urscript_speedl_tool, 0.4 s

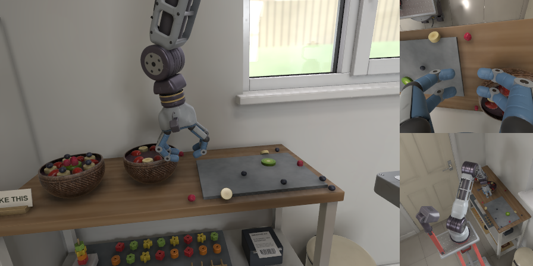R -47 236 567, 13 98 13, -99 14 -5, 36, tips 18 -26 130, 18 26 130, -18 26 130, -18 -26 130. Camera 329, -2 29 96, 100 5 0

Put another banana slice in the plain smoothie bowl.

speedl(in_tool([0.151, -0.142, 0.070, 0.32, -0.02, -1.05]), a=5)
rq_move(182)
set_thumb([0.000, 0.000, 0.000])
set_index([0.000, 0.000, 0.000])
set_middle([0.000, 0.000, 0.000])
set_ring([0.000, 0.000, 0.000])
